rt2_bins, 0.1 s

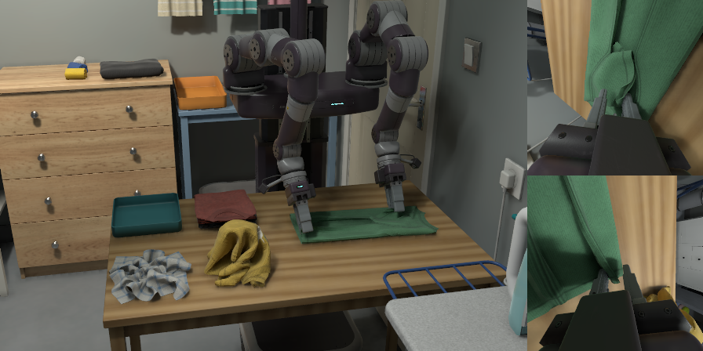R 412 -85 33, 55 11 -83, 84 -4 55, 29. L 350 195 36, 57 0 -82, -82 0 -57, 30. Base. Camera 1830 -455 792, -91 16 -38, 18 98 -1

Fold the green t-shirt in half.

0 126 128 130 128 128 128 176 127 128 131 128 128 128 173 128 128 128
